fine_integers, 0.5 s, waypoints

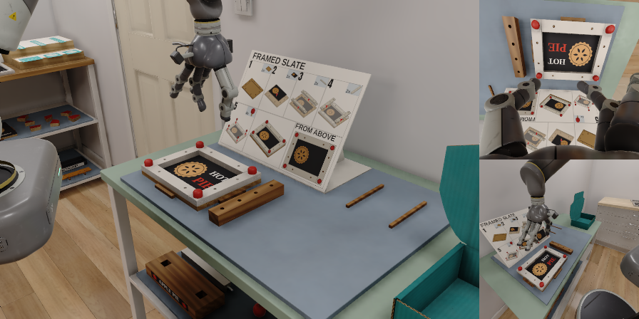R 498 348 212, 0 1 -100, -42 91 1, 69, tips 0 -47 176, 30 125 157, 0 45 178, -30 122 159. Base. Camera 298 -665 563, 22 87 -43, 96 -27 -4
49771,34827,21208,-6670,30670,165,6950,0,-4745,17627,3034,12494,15664,0,4535,17820,-3035,12248,15901,0,0,0

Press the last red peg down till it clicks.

48326,35238,22674,-6688,30757,27,7035,0,-4757,17619,3034,12434,15636,0,4604,17814,-3034,12500,15649,5,1,0
